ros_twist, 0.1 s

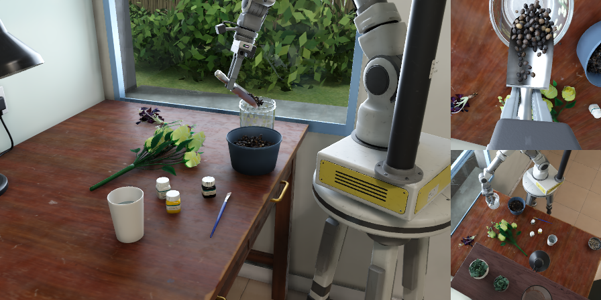R 535 -11 179, 12 32 -94, -85 53 7, 17. Camera -382 910 567, 65 -64 -42, -70 -71 -1

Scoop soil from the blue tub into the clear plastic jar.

twist: {linear: {x: -0.022, y: -0.064, z: 0.023}, angular: {x: 0.69, y: -0.61, z: -0.31}}
gripper: {position: 0.000}
